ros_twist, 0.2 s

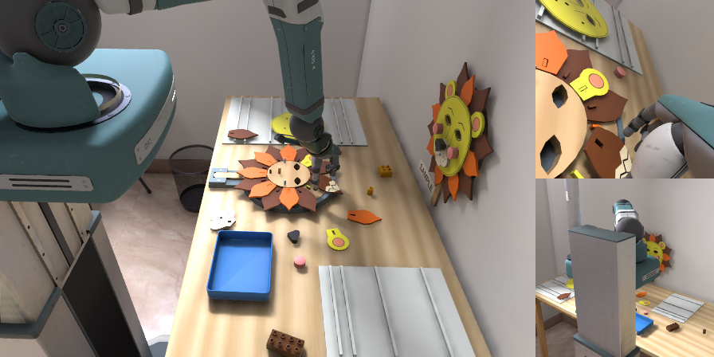R 445 392 44, 4 -9 -100, 62 78 -5, 46, tips 15 5 124, 15 88 125, 6 44 75. Base. Camera 318 -428 695, -3 78 -62, 100 4 0

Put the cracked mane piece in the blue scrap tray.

twist: {linear: {x: -0.001, y: 0.000, z: -0.033}, angular: {x: -0.01, y: 0.05, z: -0.06}}
gripper: {position: 0.045}
thumb: {thumb_x: 0.000, thumb_y: 0.000, thumb_z: 0.000}
index: {index_x: 0.000, index_y: 0.000, index_z: 0.000}
middle: {middle_x: 0.000, middle_y: 0.000, middle_z: 0.000}
cmd_vel: {linear: {x: 0.000, y: 0.000}, angular: {z: 0.00}}
